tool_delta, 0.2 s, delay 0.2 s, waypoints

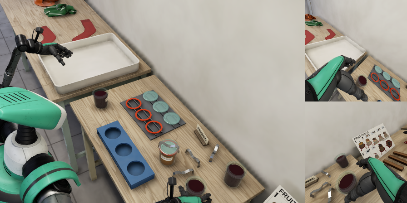R 223 1051 608, 26 58 77, 95 0 -31, 96, tips 15 -12 123, 21 106 124, 4 106 125, -13 107 122, -28 104 102. L -394 839 1216, 77 63 -14, -7 -14 -99, 96, tips 15 12 123, 21 -106 124, 4 -106 125, -13 -107 122, -28 -104 102. Base. Camera 1186, 3 68 74, 100 -5 0

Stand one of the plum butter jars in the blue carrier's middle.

R485500508499499500500t500500500r500500500l500500500 L500500500 B500500501
